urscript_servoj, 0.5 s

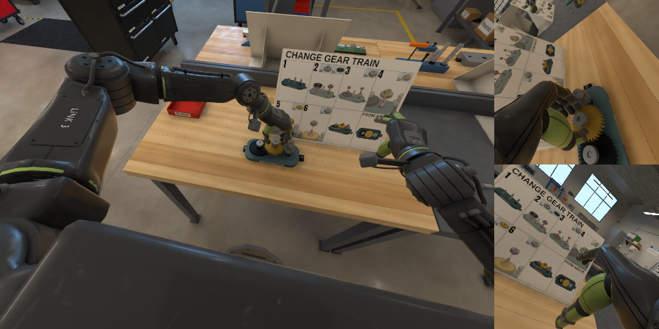R joints 14 56 -21 138 8 -70 57, 475 -267 179, 51 -3 -86, 86 -6 51, 96, tips 15 -12 123, 23 106 124, 6 106 125, -10 40 66, -21 39 60. L joints 88 26 -106 86 103 -38 -23, 502 -1 77, 0 0 -100, -25 97 0, 34, tips 15 -22 124, 21 -71 126, 4 -71 125, -12 -71 122, -28 -73 109. Torso joints 464. Base. Head 12 58. Camera 90 13 568, 52 11 -85, 21 -98 0
servoj([0.2424, 0.9785, -0.3665, 2.4002, 0.1448, -1.2303, 0.9869]) # right
rq_move(0) # right
set_thumb([0.015, -0.012, 0.123]) # right
set_index([0.023, 0.106, 0.124]) # right
set_middle([0.006, 0.106, 0.125]) # right
set_ring([-0.010, 0.040, 0.066]) # right
set_little([-0.021, 0.039, 0.060]) # right
servoj([1.5372, 0.4526, -1.8417, 1.5096, 1.7985, -0.6672, -0.3981]) # left
rq_move(166) # left
set_thumb([0.015, -0.022, 0.124]) # left
set_index([0.021, -0.071, 0.126]) # left
set_middle([0.004, -0.071, 0.125]) # left
set_ring([-0.012, -0.071, 0.122]) # left
set_little([-0.028, -0.073, 0.109]) # left
set_torso([0.464])
set_base([0.000, 0.000, 0.0000])
set_head([0.2090, 1.0138])

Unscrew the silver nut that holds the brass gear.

servoj([0.2414, 0.9786, -0.3663, 2.4016, 0.1440, -1.2312, 0.9876]) # right
set_little([-0.022, 0.039, 0.059]) # right
servoj([1.3434, 0.2920, -1.4997, 1.1091, 2.0007, -1.2532, -1.3019]) # left
rq_move(214) # left
set_thumb([0.015, -0.033, 0.124]) # left
set_index([0.021, -0.065, 0.126]) # left
set_middle([0.004, -0.063, 0.125]) # left
set_ring([-0.012, -0.065, 0.122]) # left
set_little([-0.028, -0.065, 0.109]) # left
set_base([0.000, 0.000, 0.0003])
